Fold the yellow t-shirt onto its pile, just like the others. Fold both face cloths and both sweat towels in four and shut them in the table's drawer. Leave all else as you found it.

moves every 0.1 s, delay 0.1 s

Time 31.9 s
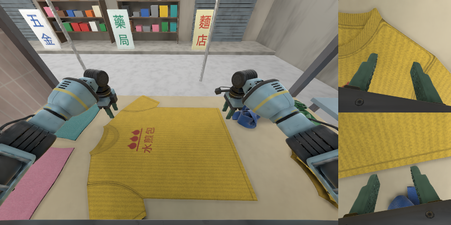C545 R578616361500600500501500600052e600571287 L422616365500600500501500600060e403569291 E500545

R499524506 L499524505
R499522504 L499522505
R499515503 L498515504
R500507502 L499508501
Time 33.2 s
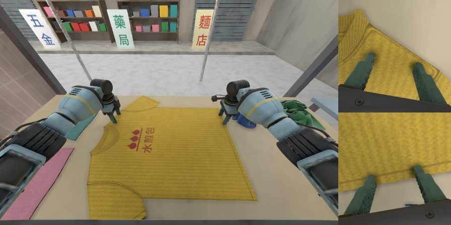C545 R578629363500600500501500600060e596575287 L422629367500600500501500600060e408573291 E500545

R500504500 L500503500
R500504500 L500503500
R500504500 L500504500
R500504500
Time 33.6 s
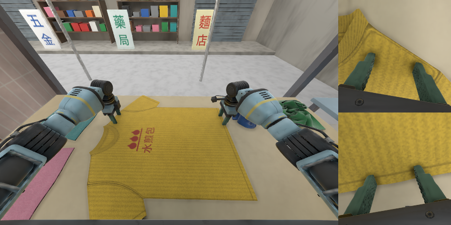C545 R578630363500600501501499600060e596576288 L421629368500600500501500600060e408573292 E500545

R500504500
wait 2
R500504500500500500490 L500504500500501500490
R500504500500500500490 L500504500500501500490
R500504500500500500490 L500503500499500500490
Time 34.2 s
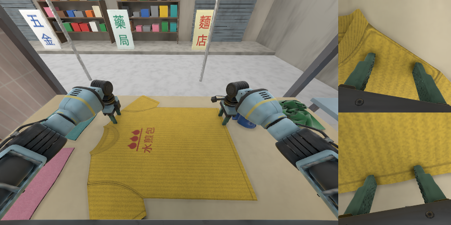C545 R578630363500600501501499600050e595576288 L422629368500600501502499600050e408573292 E500545

R500504500500501500490
L499503500500500500497
R500504500499500500500
L499504500
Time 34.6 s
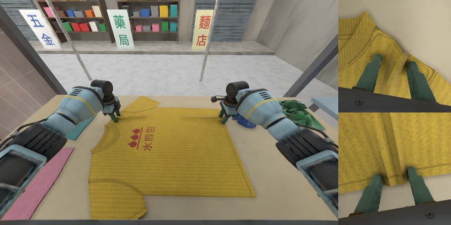C545 R578630363500600501502499600040e595576288 L422629368500600500502500600041e408573292 E500545

hold
hold
R500504500500500500503
hold
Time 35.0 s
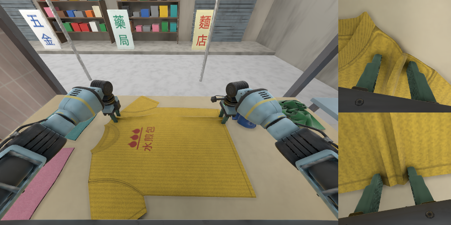C545 R578630364500600501501499600043e595576288 L422629368500600501502499600041e408573292 E500545

R501504500500500500497
hold
hold
R500504500
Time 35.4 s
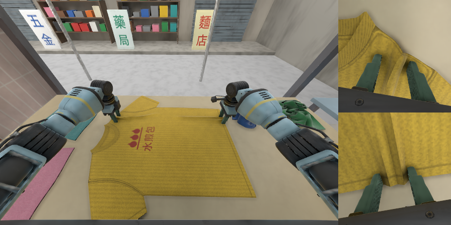C545 R578630364500600501501499600040e595576288 L422629368500600501502499600041e408573292 E500545

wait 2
R500504500500500500490 L499503500500500501490
R500504500500500500490 L499504500500500501490
R501504500499500500493 L499504500499500500490
L500504500499500500492
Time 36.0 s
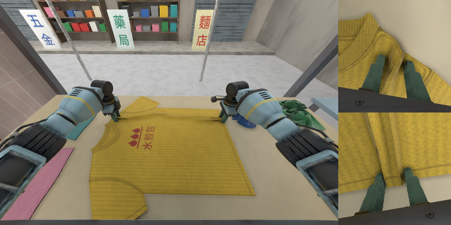C545 R578630364500600501501499600030e595576288 L422629368500600501502499600030e408573291 E500545

hold
hold
hold
hold
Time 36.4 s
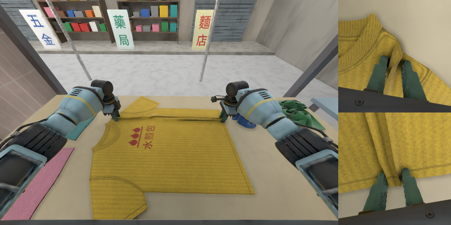C545 R578630364500600500501500600023e595575288 L422629368500600500502500600023e408573292 E500545

hold
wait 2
R500504500500500500490 L500503500500500500490
R500504500500500500490 L500504500500500500490
R500504500500500500490 L499504500500500500491
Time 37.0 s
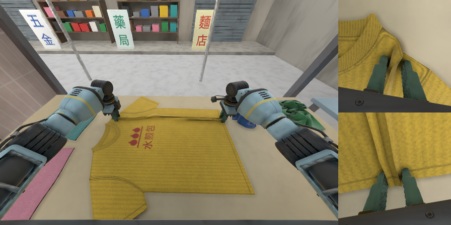C545 R578630364500600500501500600019e595575288 L422629368500600500502500600019e408573292 E500545

R501504500500500500493 L499504500500500500493
R501504500500500500495 L499504500500500500494
hold
hold
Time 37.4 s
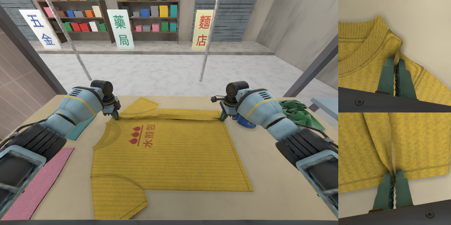C545 R578630364500600501501499600006e595576288 L422629368500600501502499600005e408573291 E500545

R500505499
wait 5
R501504500
hold
hold
hold
R500505499
hold
hold
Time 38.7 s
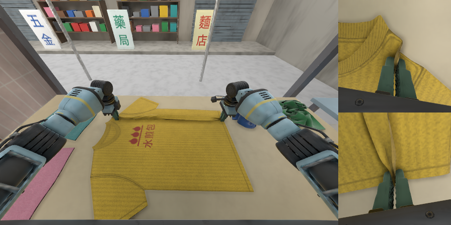C545 R578630364500600501501499600006e596576288 L422629368500600501502499600005e408573291 E500545

hold
hold
hold
R501504500
hold
hold
hold
R500505499
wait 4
R501504500
hold
hold
hold
R500505499
hold
hold
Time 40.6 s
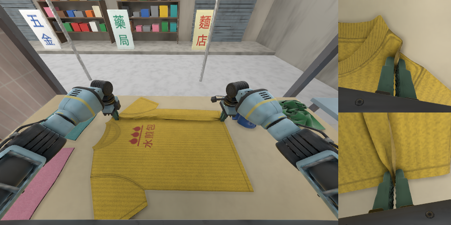C545 R578630364500600501501499600006e596576288 L422629368500600501502499600005e408573291 E500545

hold
hold
R501504500
hold
hold
hold
R500505499
hold
hold
hold
R501504500
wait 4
R500505499
hold
hold
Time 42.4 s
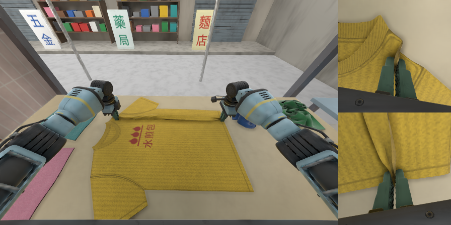C545 R578630364500600501501499600006e596576288 L422629368500600501502499600005e408573291 E500545

hold
R501498500 L499497500
R501490500500501500500 L499489500501499500500
R501478501503501500500 L499479501503499500500
R501470501504500500500 L499471500504500500500
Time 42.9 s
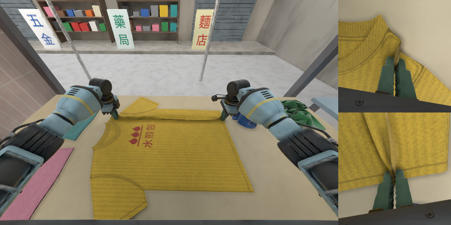C545 R578627363500600502502498600006e596575287 L421626367500600502501498600005e406573290 E500545

R501468501504500500500 L499468500505500500500
R500469502504500500500 L499469500505500500500
R500469503506500500500 L499470501507500500500
R500468504508500500500 L499469502509500500500
